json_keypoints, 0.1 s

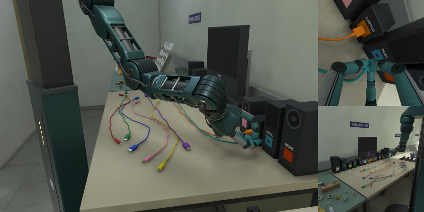R 285 -527 908, 72 -37 -58, -13 -90 41, 9, tips 0 -16 152, 6 4 149, -14 8 152. Base. Camera -306 -849 1210, 58 75 -30, 79 -62 -3
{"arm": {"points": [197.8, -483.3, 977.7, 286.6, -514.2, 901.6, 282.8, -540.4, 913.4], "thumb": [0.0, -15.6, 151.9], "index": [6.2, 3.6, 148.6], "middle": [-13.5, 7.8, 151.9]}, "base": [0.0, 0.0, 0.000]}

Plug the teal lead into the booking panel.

{"arm": {"points": [200.5, -484.3, 977.3, 288.3, -519.3, 902.7, 285.6, -537.4, 910.8], "thumb": [0.0, -10.8, 149.6], "index": [6.6, 3.9, 148.8], "middle": [-7.4, 2.7, 148.8]}, "base": [0.1, 0.0, 0.000]}
